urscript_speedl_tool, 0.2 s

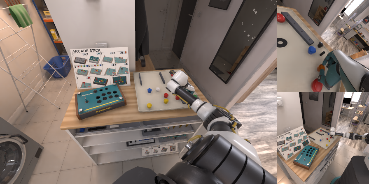R 342 586 595, 1 100 0, 92 -1 38, 6, tips 17 31 106, 18 60 108, 6 43 74, -10 40 66, -22 39 60. Base. Head -38 42. Camera 611, 1 69 73, 100 -1 0

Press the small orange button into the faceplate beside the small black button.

speedl(in_tool([0.000, 0.000, 0.000, 0.00, 0.00, 0.00]), a=5)
rq_move(255)
set_thumb([0.000, 0.008, -0.004])
set_index([0.000, -0.007, -0.005])
set_middle([0.000, 0.001, -0.012])
set_ring([0.000, 0.000, -0.010])
set_little([0.005, 0.000, -0.010])
set_base([0.000, 0.000, 0.00])
set_head([0.00, 0.00])
